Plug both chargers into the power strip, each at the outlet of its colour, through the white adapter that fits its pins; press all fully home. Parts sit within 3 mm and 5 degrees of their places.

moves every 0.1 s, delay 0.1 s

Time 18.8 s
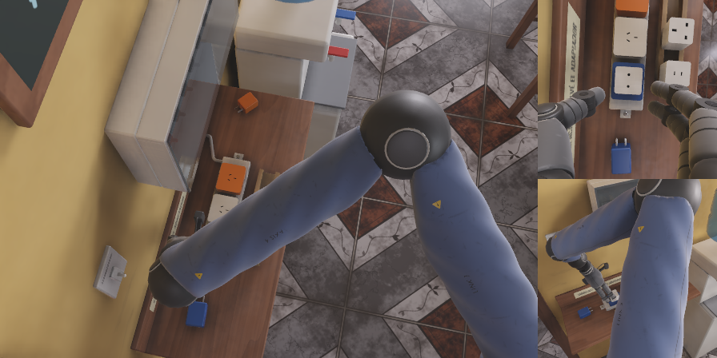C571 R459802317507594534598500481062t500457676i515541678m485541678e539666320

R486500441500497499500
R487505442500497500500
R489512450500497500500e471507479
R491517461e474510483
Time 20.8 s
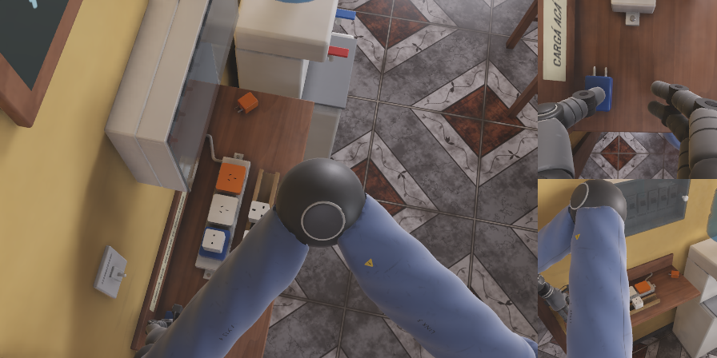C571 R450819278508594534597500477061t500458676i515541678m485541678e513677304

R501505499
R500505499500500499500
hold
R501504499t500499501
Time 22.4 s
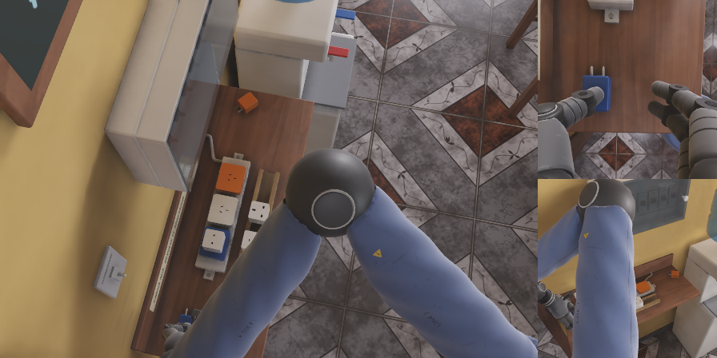C571 R460819276507594535597501477063t500456677i515541678m485541678e517675307

Rt500503500
hold
R500498499500500500500
R501493499
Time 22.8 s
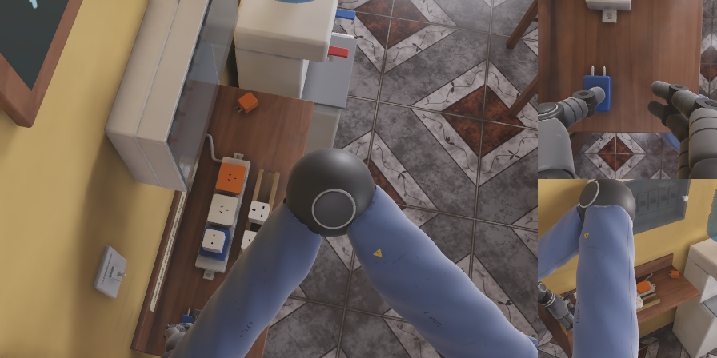C571 R460819276507594534597501477061t500458677i515541678m485541678e517675307

R500486499500500499500t500500499
R497481498t500499499
R492479498t500498500
R483477498500499500500e501485486
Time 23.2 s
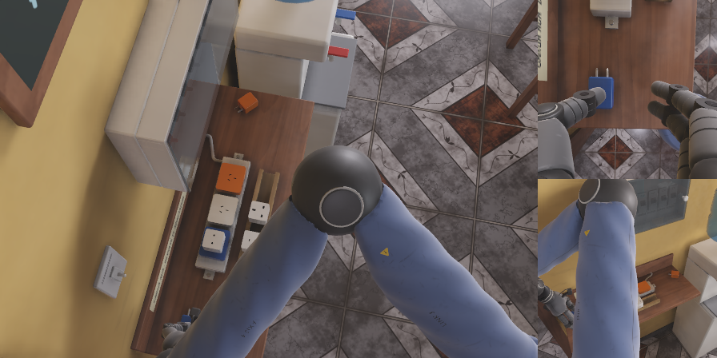C571 R458812276508594534597500477061t500458676i515541678m485541678e519672306

R475479498500498500500e498478473
R475490498500498500500e493487476
R480502501
R489510503500499500500
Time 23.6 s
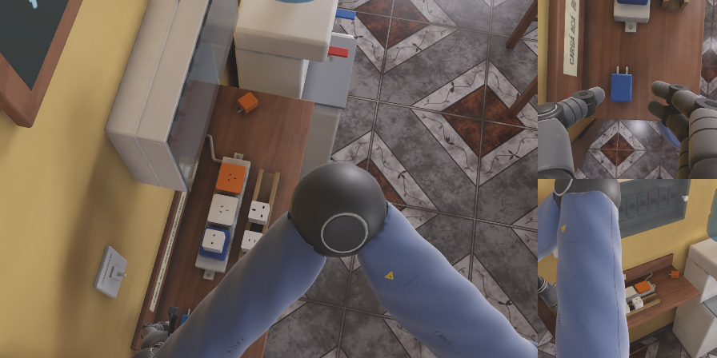C571 R448808275508594534598500479062t500457677i515541678m485541678e517666297

R497512503
R500507500
hold
hold
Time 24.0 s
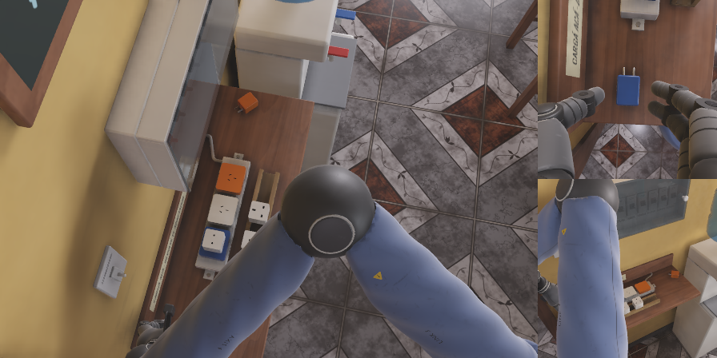C571 R447812277508594534598499480062t500457677i515541678m485541678e515669298

hold
R501509500t500504500i500496500m500496500
R502519501t500505500
R501523502t500505500i500495500m500495500
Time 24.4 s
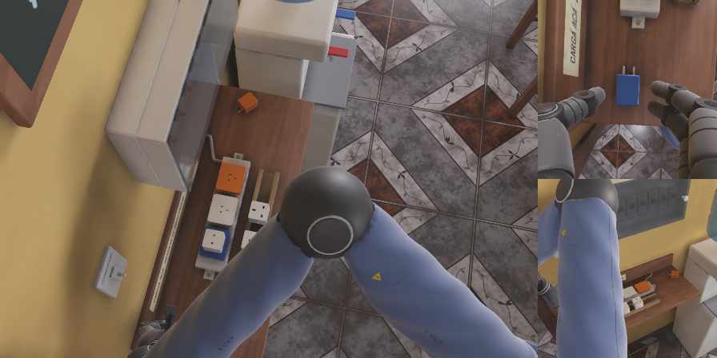C571 R448816277508594534598499480057t500460677i515539678m485539678e514671299

R501520501i500498500m500498500
R501516500t500510498i500493499m500493499e494510502
R501510500t500503499i500498500m500498500
R501504499t500499500m500500501
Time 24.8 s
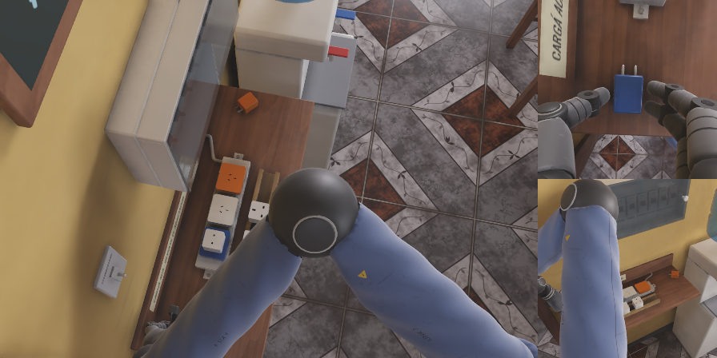C571 R448823278508594534598499480044t500467675i515534677m485533677e511676299

Rt500496501m500502501
R500499499
hold
hold
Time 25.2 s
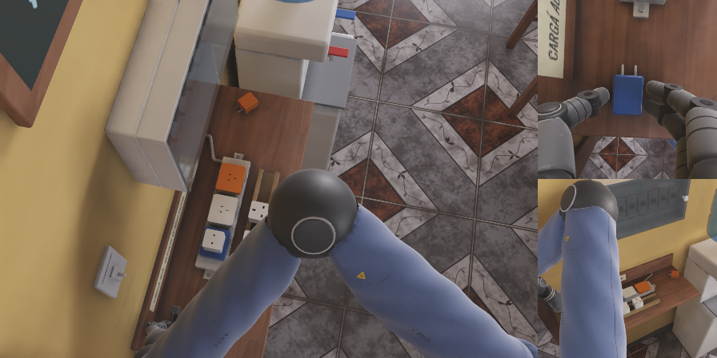C571 R448824278507594534598500480049t500463676i515535678m485535678e511676300

hold
Rt500508500i500492500m500491500
Rt500503500i500498500m500497500
Rt500512497i500491498m500490497
Rt500499500i500496500m500499500
Rt500501500i500499500m500499500
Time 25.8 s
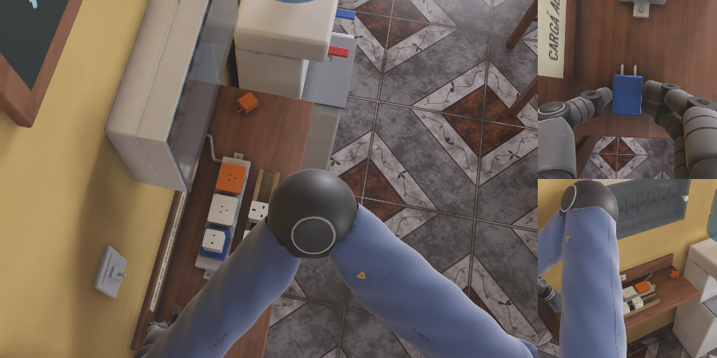C571 R448824278507594534598500480039t500469676i515530677m485530678e511676300

Rt500512497i500492498m500491498
Rt500524492i500484495m500482495
Rt500529489i500479493m500478493
R500495499t500527489
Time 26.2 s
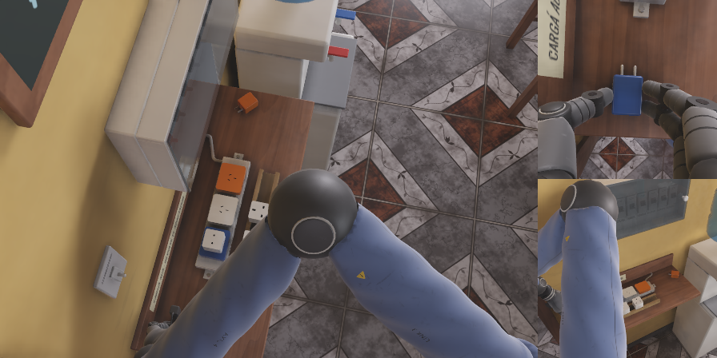C571 R448824278507594534598500480036t500470676i515529677m485529678e511676300

R500489499t500527489i500478493m500477492
R501481500500500501500
R503474504500501503500
R506470511501506508500
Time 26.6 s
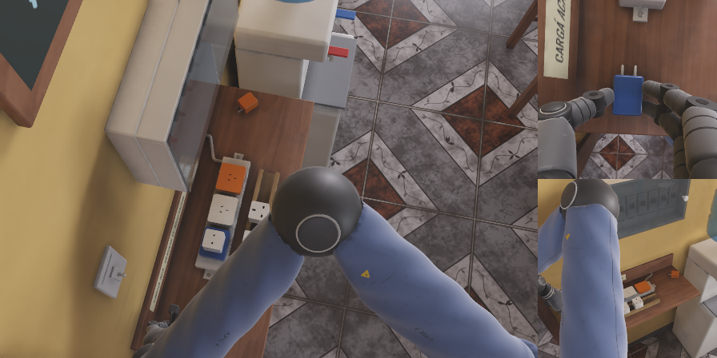C571 R448818278506594534598501480036t500471676i515529677m485529678e515671301

R509471517501513517500
R511473522500518525500e548485538
R513476527498520528500e554490543
R513478529496520529500e557497547
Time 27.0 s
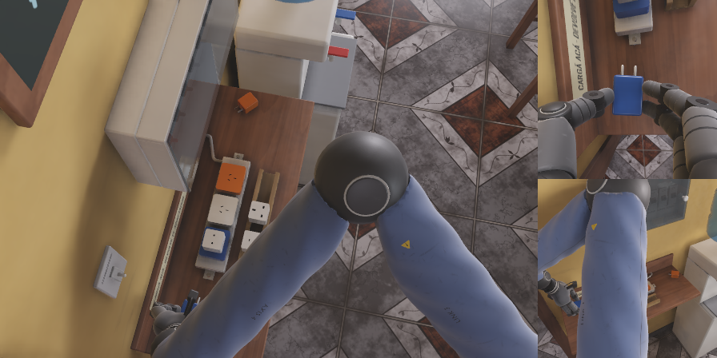C571 R451806287486593535587528460036t500471676i515529677m485529678e535664316

R513481529494520529500e560505549
R513483529492519528500e561505543
R513486528490517527500e562509541
R513488527489516527500e562519544
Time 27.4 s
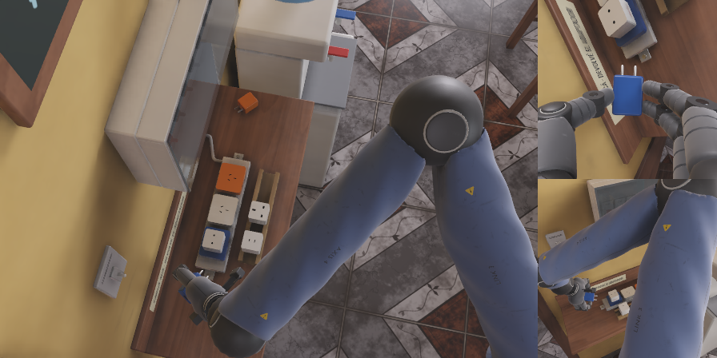C571 R456799300458584534554553434036t500471676i515529677m485529678e561666334

R512491526488514525500e563531546
R511493525487513523500e564540545
R510495522487511522500e564546542
R509497519487509521500e564551538
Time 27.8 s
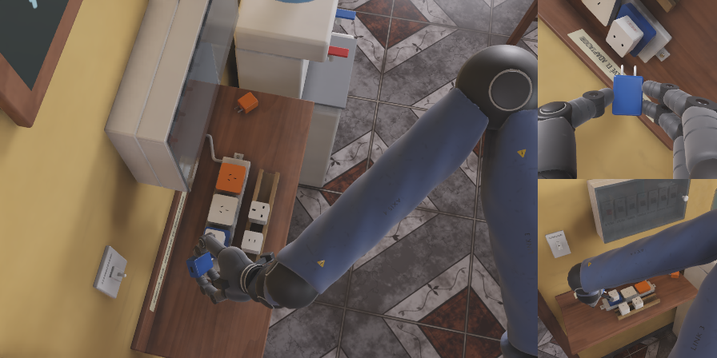C571 R461795312436571530518552416036t500471676i515529677m485529678e587680352

R508497518487508520500
R507499517487507519500
R507501515486505518500
R507502514486505518500e565565519
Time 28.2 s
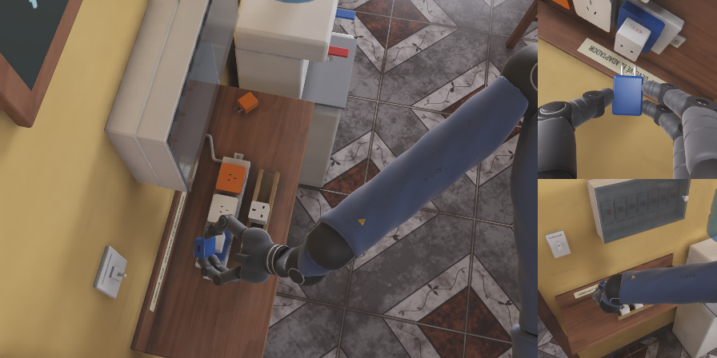C571 R463794320421556526493535407036t500471676i515529677m485529678e613703364

R507504513485504518500e562566513
R506507511484503519500e557566508
R505508510486502516500e547559504
R503510506491501511500e530546502
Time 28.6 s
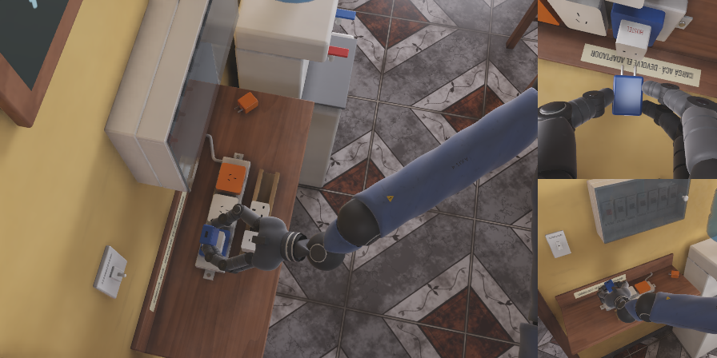C571 R466796325412542522481512402036t500471676i515529677m485529678e629721367

R501507502495500507500e517531500
R500503499
hold
hold
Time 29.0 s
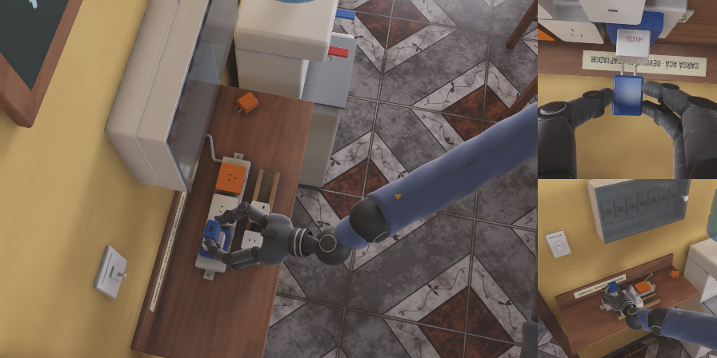C571 R467798327408535520479500402036t500471676i515529677m485529678e637733368

hold
hold
hold
R499499498
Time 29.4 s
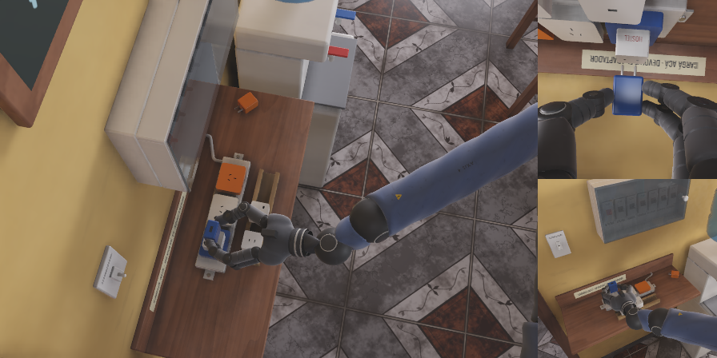C571 R467799327408534519479500402036t500471676i515529677m485529678e637733368

hold
R500499498
hold
hold
R500499498500499500500
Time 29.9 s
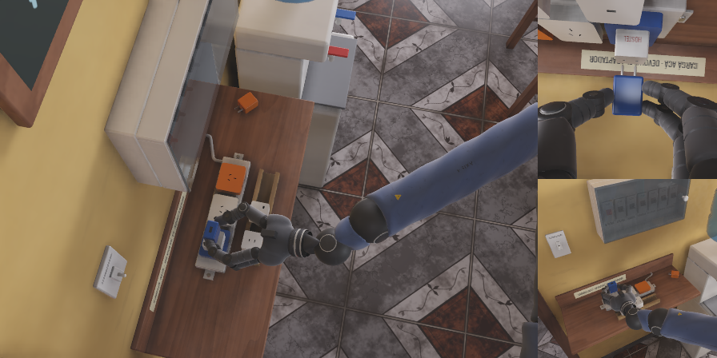C571 R466799327408534519480500402036t500471676i515529677m485529678e637734368

R499500498499498500500
R499501499499497500500
R499501499499497500500
R500501499
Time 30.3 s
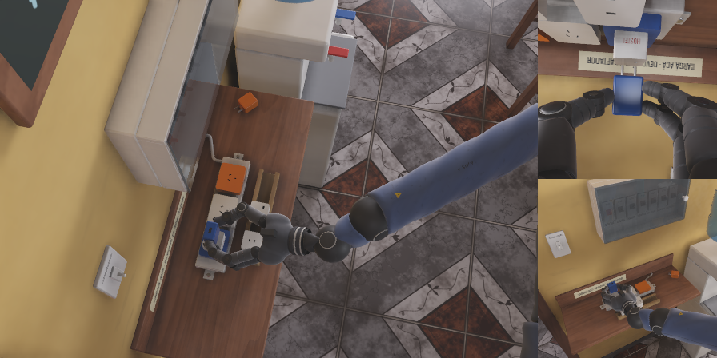C571 R466800327407535515483499401036t500471676i515529677m485529678e638734367

R500502499
R500502498
R500502498
R500503498
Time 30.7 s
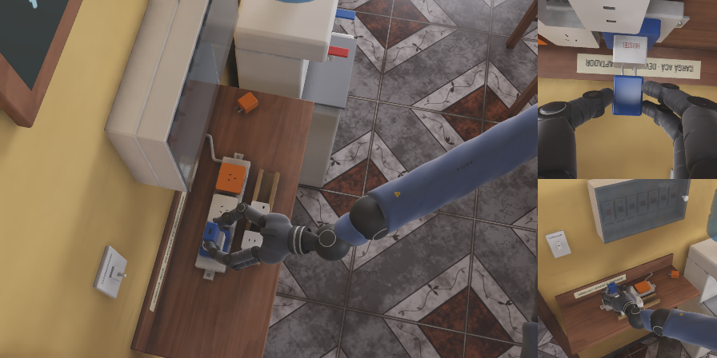C571 R466801327407535515484499401036t500471676i515529677m485529678e638735368

R500504498
R500505498
R500506498
R500507498
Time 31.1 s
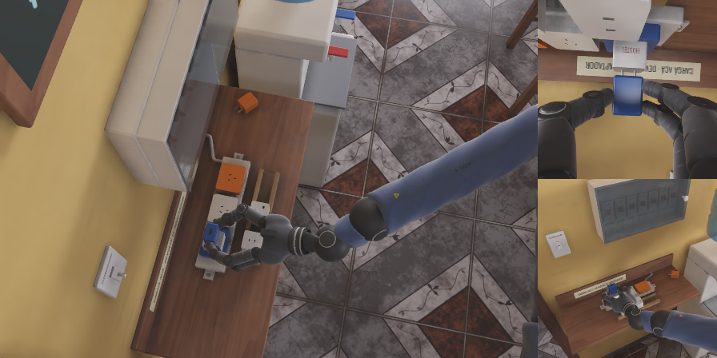C571 R466803327407534515483499401036t500471676i515529677m485529678e638736368

R500506498
R500508498e502510500
R500510498e503514500
R500511499500500499500e503513500
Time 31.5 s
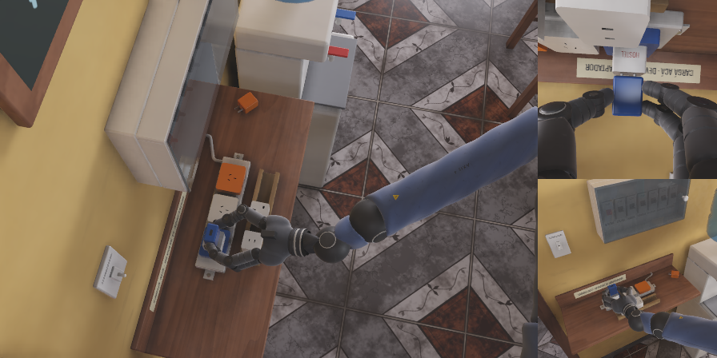C571 R466805327407534515483499401036t500471675i515529677m485529678e638740368

R500510499e503510500
R501512498
R500498499500500499500
R500498499
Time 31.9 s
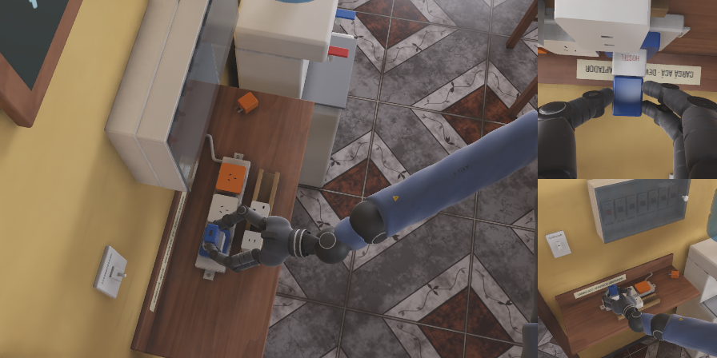C571 R466805327407533515483499401036t500471675i515529677m485529678e638741368

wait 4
Rt500514496i500489497m500488497
Rt500499500i500499500m500499500
Rt500499500i500501500m500501500
Rt500498500i500503500m500503500
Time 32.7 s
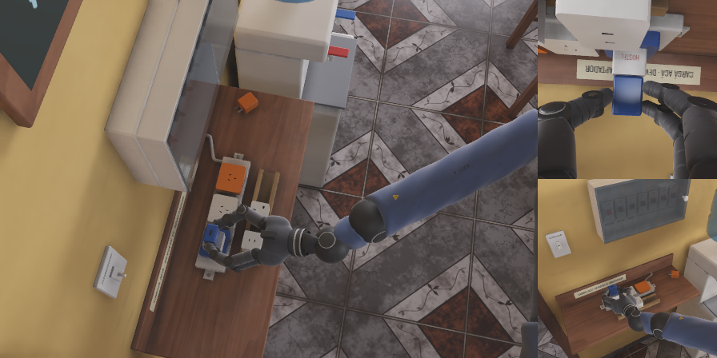C571 R466805327407534515483499401040t500469676i515531678m485531678e638741368

Rt500497500i500504500m500503500
Rt500492500i500508500m500508500
Rt500488500i500510500m500510500
hold
Rt500495501
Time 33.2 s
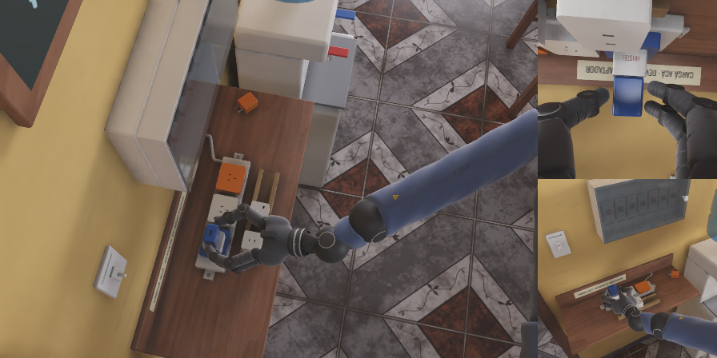C571 R466805327407534515483499401058t500459676i515539678m485539678e638741368

Rm500502500
hold
hold
R504493498
R510483497e517491497
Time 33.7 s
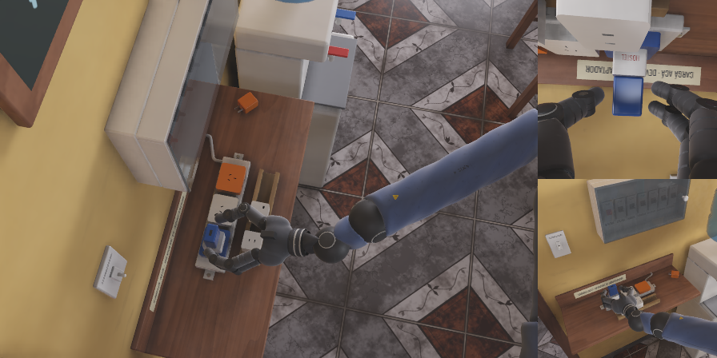C571 R466805327407534515483499401063t500456677i515542678m485542678e638741368

R514477498502495496500e524488493
R515478500505487490500e531488491
R516485504507481485500e528486491
R514488507509476483500
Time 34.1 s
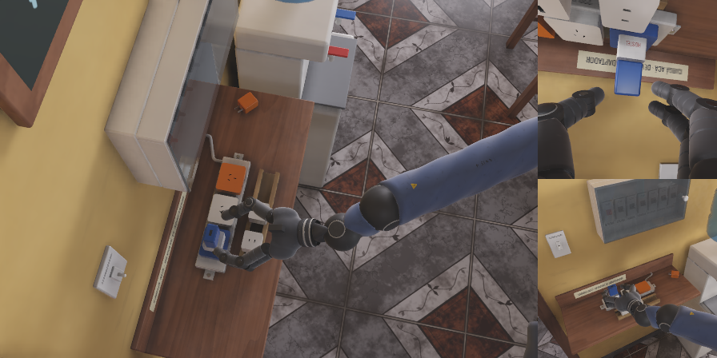C571 R473796327410544503500507400063t500456677i515542678m485542678e650735365

R512494507509473482500
R511497508508472483500
R510498508507470484500
R509499507506469486500e474477504
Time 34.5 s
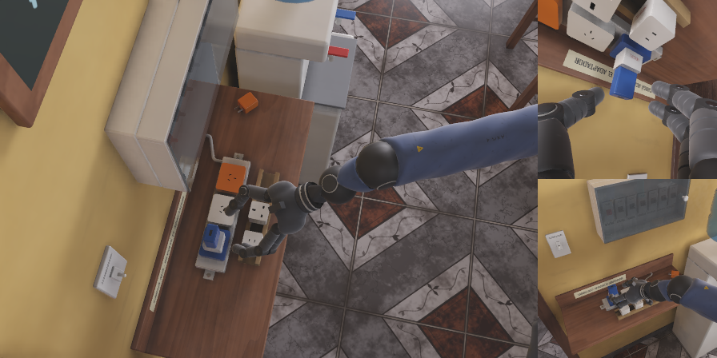C571 R478796330428565476543515411064t500456677i515542678m485542678e648727364

R508501506504469488500e465475504
R507503506503468489500e458475505
R507505505502467490500e450475504
R505506504500467492500e443472502
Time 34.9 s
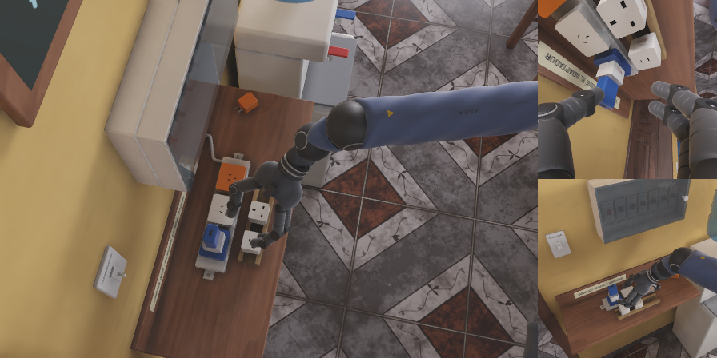C571 R483798333456576452580509441064t500456677i515542678m485542678e632716366

R503509502499470493500
R501510500498474495500
R501512497498480496500
R501513495499488497500
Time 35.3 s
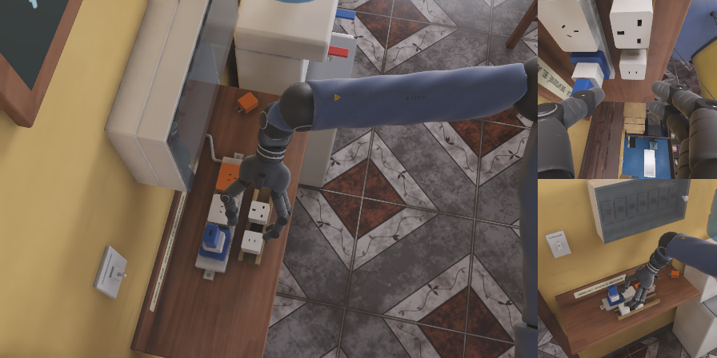C571 R485803333482576438597502475064t500456677i515542678m485542678e610708365

R500510496
R500505498500498499500
R500500498500499500500
hold
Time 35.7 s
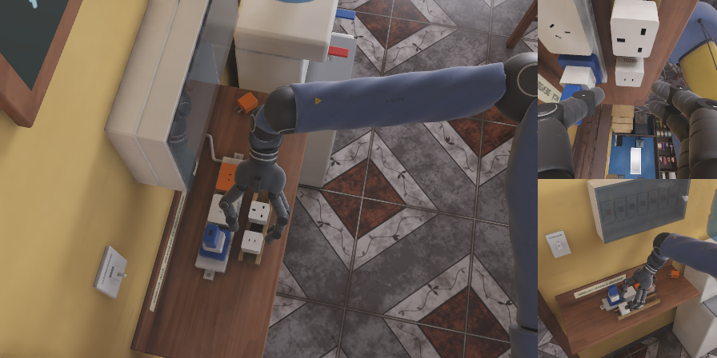C571 R484806332487576437598500480064t500456677i515542678m485542678e606707365

hold
R500508496t500505500i500495500m500495500
R499517493501501499500
R499521493m500495500
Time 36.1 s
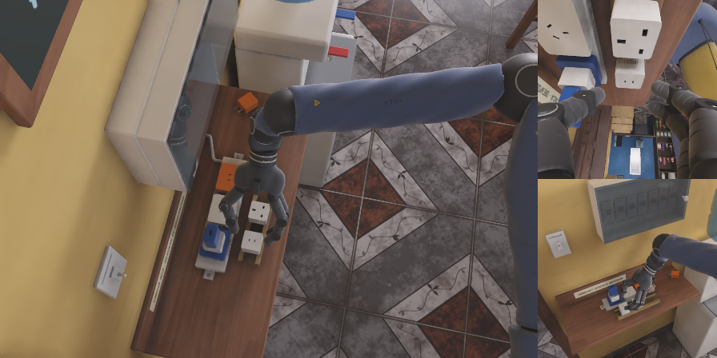C571 R484810331487577437598500479057t500460677i515539678m485539678e605709366

R499518493t500503499
R500514494t500508498i500495499m500495499
R500509496t500501500i500499500m500499500
R500504497e497500500
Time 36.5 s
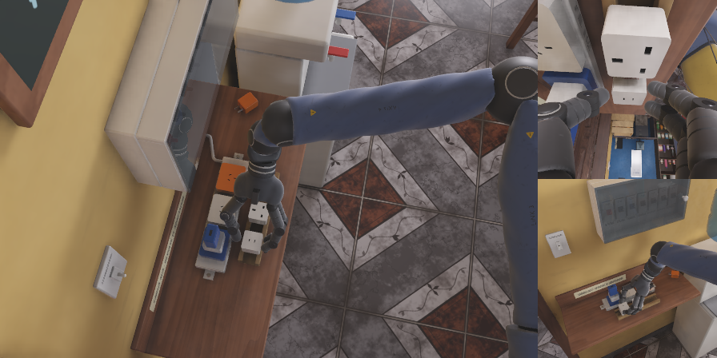C571 R484817329487577437598500479048t500465676i515535677m485535678e604713367

Re496498499
Rt500498500m500501500
hold
hold
hold
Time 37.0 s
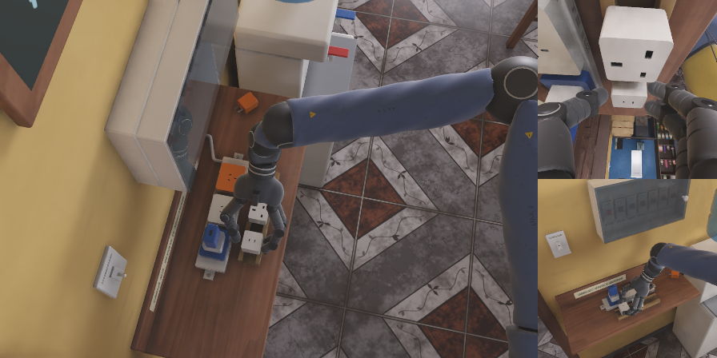C571 R484817329487577437598500479052t500462676i515536678m485536678e603712366

hold
R501498499
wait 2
R500499499
hold
Rt500508500i500492500m500492500
Rt500502500i500499500m500498500
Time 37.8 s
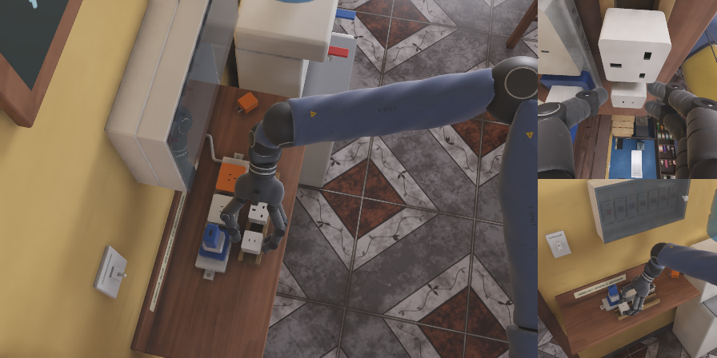C571 R484817329487577437598500479052t500462676i515536678m485536678e604712366

Rt500511497i500492498m500491498
Rt500505500i500496500m500495500
Rt500503501
Rt500505499i500497500m500496499
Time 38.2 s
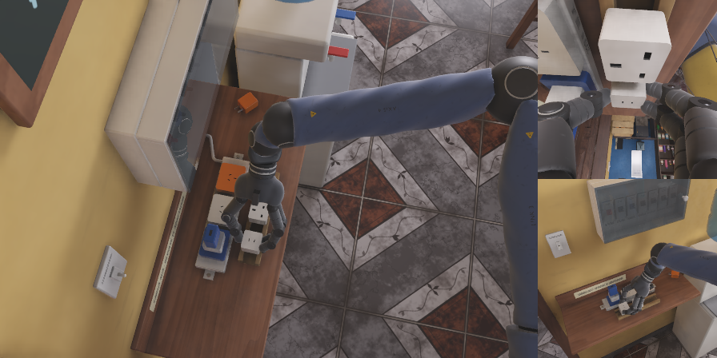C571 R484817329487577437598500479039t500469676i515531677m485530678e604712366

Rt500516494i500489497m500488496
Rt500526489i500481494m500480493
R500496499t500526489i500480493m500479493
R500491499t500526490i500478493m500477493
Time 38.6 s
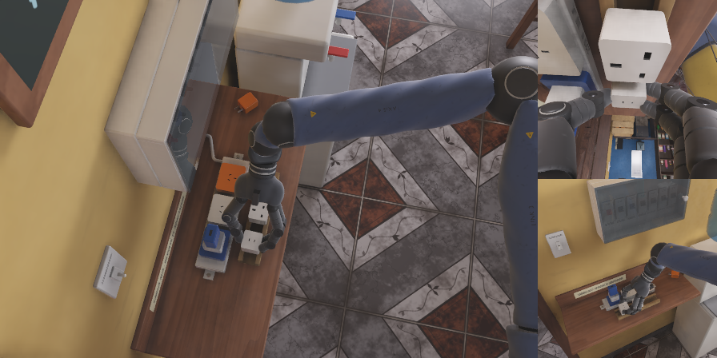C571 R484817329487577437598500479036t500471675i515530677m485530678e604712366

R500486498
R500482498
R500478500500501500500
R499473504500503500500
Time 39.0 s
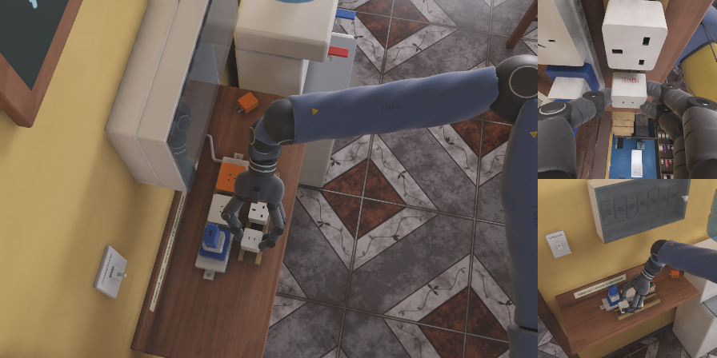C571 R484813330486577438598500479036t500472675i515530677m485529678e605710366

R497473511500510500500
R495475519500521500500
R494480525500529500500
R494485529500533500500e544520502
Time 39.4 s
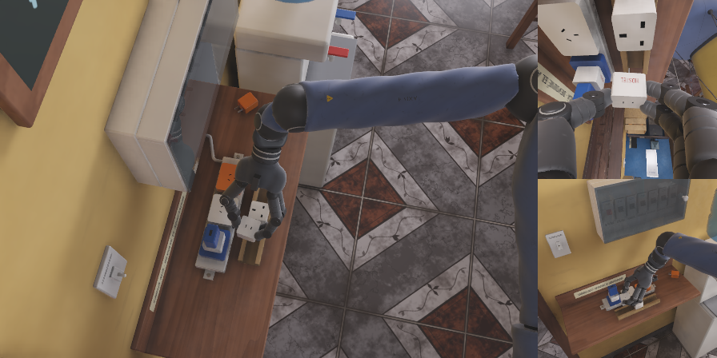C571 R482801336473577442590500457036t500472675i515530677m485529678e619713366

R492490531500535500500e540518500
R490494531500535500500e535518500
R490498531501535501500e528516499
R491501530501535501500
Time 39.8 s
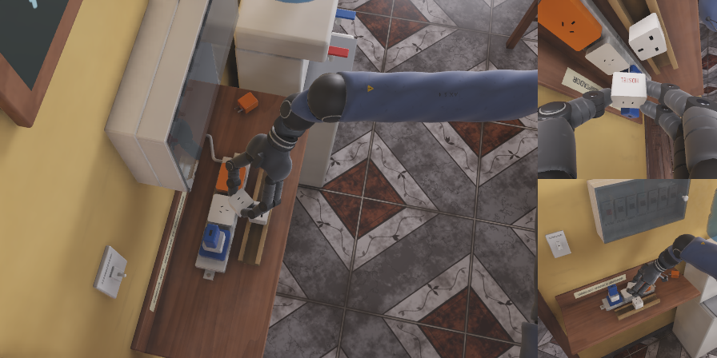C571 R478798349451577459563499422036t500471675i515530677m485529678e631718366

R492504528500536501500
R491508526501536500500
R492510522501534500500e498504501
R494513515501529500500e494503502
